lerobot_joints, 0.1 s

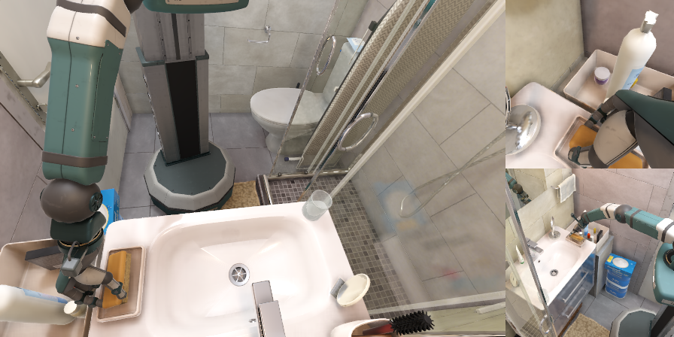R joints 32 91 40 23 83, 707 -363 885, 55 36 -75, -12 -86 -50, 24, tips 19 18 125, 17 69 126, 6 45 63. Torso joints 858. Camera 854 -206 1459, -46 37 -81, 45 88 15
{"j1.pos": 32.0, "j2.pos": 91.0, "j3.pos": 40.3, "j4.pos": 22.7, "j5.pos": 82.7, "grip.pos": 25, "thumb_x.pos": 18.7, "thumb_y.pos": 18.1, "thumb_z.pos": 124.6, "index_x.pos": 17.0, "index_y.pos": 68.8, "index_z.pos": 125.7, "middle_x.pos": 6.3, "middle_y.pos": 44.7, "middle_z.pos": 62.9, "t1.pos": 857.9}

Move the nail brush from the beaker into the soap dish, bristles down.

{"j1.pos": 31.9, "j2.pos": 91.0, "j3.pos": 40.5, "j4.pos": 22.2, "j5.pos": 82.8, "grip.pos": 0, "thumb_x.pos": 17.7, "thumb_y.pos": 20.6, "thumb_z.pos": 121.6, "index_x.pos": 18.0, "index_y.pos": 56.8, "index_z.pos": 121.7, "middle_x.pos": 6.3, "middle_y.pos": 44.8, "middle_z.pos": 62.8, "t1.pos": 857.9}
